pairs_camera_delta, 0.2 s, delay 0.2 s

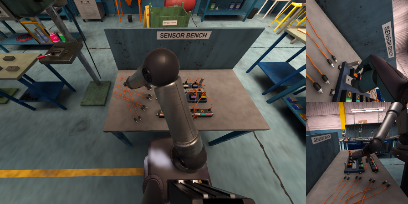R -19 -134 811, 45 40 80, 18 -92 36, 11, tips 15 28 124, 15 65 125, 6 43 74, -10 40 66, -21 39 59. Base. Head 0 57. Camera 763, 0 -54 -84

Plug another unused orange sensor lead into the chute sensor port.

position x=-16 y=+28 z=+60 rotation rx=-11.3 ry=+15.9 rz=+3.4 grip=+1 thumb thumb_x=+0 thumb_y=-1 thumb_z=+0 index index_x=-1 index_y=+0 index_z=+0 middle middle_x=+0 middle_y=+0 middle_z=+0 ring ring_x=+0 ring_y=+0 ring_z=+0 little little_x=+0 little_y=+0 little_z=+0
